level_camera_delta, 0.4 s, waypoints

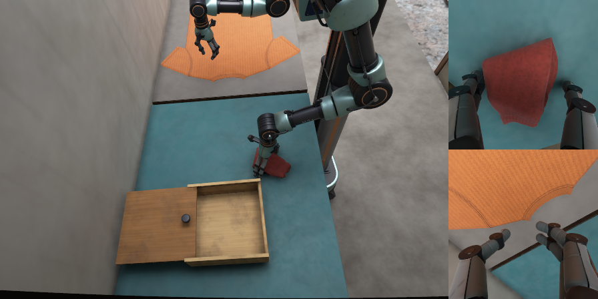R -189 861 1070, 0 100 0, 84 0 -54, 42, tips 0 -30 146, 12 29 147, -12 29 147. L 47 997 547, 0 100 0, 58 1 81, 126, tips 0 75 145, 12 -74 146, -12 -74 147. Base. Camera 1013, -11 85 52, 99 13 0

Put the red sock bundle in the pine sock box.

R500500500500500500499t500500500i500500500m500499500 L500500500500500500474t500484500i500518500m500518500 B500500500
